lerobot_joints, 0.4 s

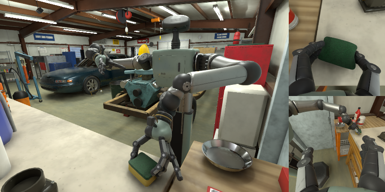R joints 45 81 -18 116 -53 51 160, 461 -223 272, 12 93 -35, 99 -12 4, 126, tips 0 -75 145, 23 74 147, 0 74 147, -23 74 147. L joints 87 37 -92 86 -49 -35 -148, 778 187 22, 74 -1 -68, -5 -100 -4, 79, tips 0 52 145, 23 -40 146, 0 -45 147, -23 -100 131. Torso joints 850. Camera 1080 379 355, -81 -51 -29, -53 85 -2
{"right_j1.pos": 44.9, "right_j2.pos": 80.6, "right_j3.pos": -18.4, "right_j4.pos": 115.7, "right_j5.pos": -53.4, "right_j6.pos": 50.8, "right_j7.pos": 159.6, "right_grip.pos": 100, "right_thumb_x.pos": 0.0, "right_thumb_y.pos": -75.3, "right_thumb_z.pos": 145.1, "right_index_x.pos": 23.0, "right_index_y.pos": 73.6, "right_index_z.pos": 146.7, "right_middle_x.pos": 0.0, "right_middle_y.pos": 73.6, "right_middle_z.pos": 146.7, "right_ring_x.pos": -23.0, "right_ring_y.pos": 73.6, "right_ring_z.pos": 146.7, "left_j1.pos": 86.8, "left_j2.pos": 36.6, "left_j3.pos": -92.3, "left_j4.pos": 85.6, "left_j5.pos": -48.8, "left_j6.pos": -35.2, "left_j7.pos": -147.6, "left_grip.pos": 62, "left_thumb_x.pos": 0.0, "left_thumb_y.pos": 51.7, "left_thumb_z.pos": 144.6, "left_index_x.pos": 23.0, "left_index_y.pos": -39.6, "left_index_z.pos": 146.2, "left_middle_x.pos": 0.0, "left_middle_y.pos": -44.6, "left_middle_z.pos": 146.7, "left_ring_x.pos": -23.0, "left_ring_y.pos": -100.0, "left_ring_z.pos": 131.2, "t1.pos": 849.5}

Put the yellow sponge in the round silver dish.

{"right_j1.pos": 44.8, "right_j2.pos": 80.7, "right_j3.pos": -18.3, "right_j4.pos": 115.8, "right_j5.pos": -53.3, "right_j6.pos": 50.8, "right_j7.pos": 159.7, "right_grip.pos": 100, "right_thumb_x.pos": 0.0, "right_thumb_y.pos": -75.3, "right_thumb_z.pos": 145.1, "right_index_x.pos": 23.0, "right_index_y.pos": 73.6, "right_index_z.pos": 146.8, "right_middle_x.pos": 0.0, "right_middle_y.pos": 73.6, "right_middle_z.pos": 146.8, "right_ring_x.pos": -23.0, "right_ring_y.pos": 73.6, "right_ring_z.pos": 146.8, "left_j1.pos": 87.3, "left_j2.pos": 37.3, "left_j3.pos": -91.9, "left_j4.pos": 86.5, "left_j5.pos": -49.9, "left_j6.pos": -35.1, "left_j7.pos": -147.1, "left_grip.pos": 50, "left_thumb_x.pos": 0.0, "left_thumb_y.pos": 47.2, "left_thumb_z.pos": 145.2, "left_index_x.pos": 23.0, "left_index_y.pos": -38.3, "left_index_z.pos": 145.9, "left_middle_x.pos": 0.0, "left_middle_y.pos": -39.8, "left_middle_z.pos": 146.7, "left_ring_x.pos": -23.0, "left_ring_y.pos": -100.3, "left_ring_z.pos": 130.7, "t1.pos": 849.5}
